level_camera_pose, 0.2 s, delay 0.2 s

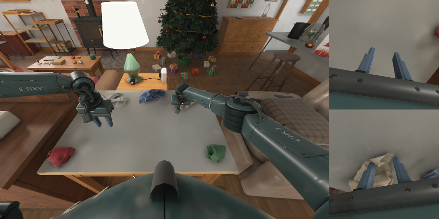R 99 544 576, 4 90 43, -100 1 8, 40. L -261 418 328, 0 100 0, -100 0 -1, 40. Base. Head 0 45. Camera 1320, 0 71 71, 100 0 0
R525636394504590543400501508040 L435605332500600500400500499040 B500500500 E500500

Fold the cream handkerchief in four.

R525636394504591542400501508028
